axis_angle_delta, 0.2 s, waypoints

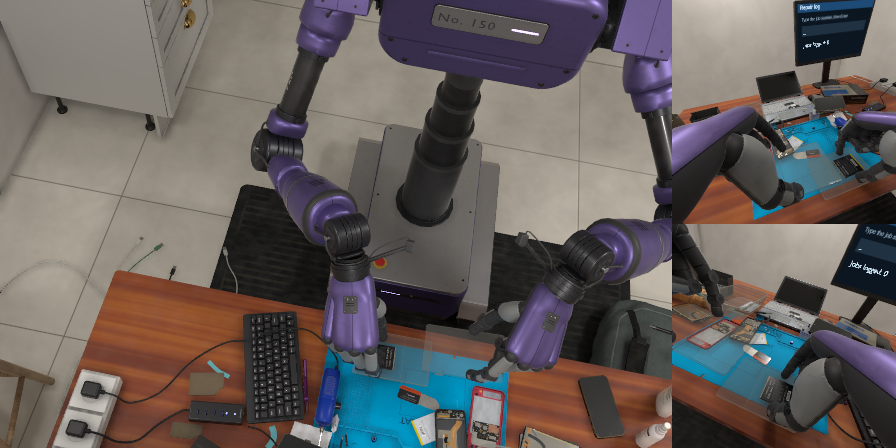R 794 -101 32, 1 34 -94, 100 1 1, 39, tips 26 36 217, 26 127 219, 11 76 130, -17 70 115, -37 68 104. L 789 113 141, 2 -48 -87, -100 -2 -1, 55, tips 27 -26 218, 27 -137 220, 11 -79 109, -18 -74 99, -39 -74 89. Camera 1466 -194 1694, -52 -4 -85, -18 98 7

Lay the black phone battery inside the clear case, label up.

right position: 0.2 -1.0 3.0; rotation: 0.28 -0.79 -0.55 0.5; gripper: 3.1; thumb: 0.0 0.3 0.0; index: 0.0 -0.3 0.0; middle: 0.0 0.0 0.0; ring: 0.0 0.0 0.0; little: 0.0 0.0 0.0
left position: 0.0 0.0 0.0; rotation: 0.92 0.21 0.33 0.4; gripper: 4.0; thumb: 0.3 -4.7 -1.1; index: 0.5 4.7 -1.2; middle: 0.0 0.0 0.0; ring: 0.0 -0.1 0.0; little: 0.1 0.0 0.0
